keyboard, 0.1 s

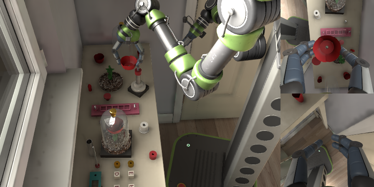R 213 964 1212, -38 90 23, 52 0 85, 22, tips 0 -20 145, 12 19 147, -12 19 147. L -52 829 932, -2 95 -32, -100 0 7, 55, tips 0 36 145, 12 -37 146, -12 -35 147. Base. Camera 1795, 0 74 67, 100 1 0

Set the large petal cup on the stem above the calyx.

L> a6 f4 w21 e3 x15
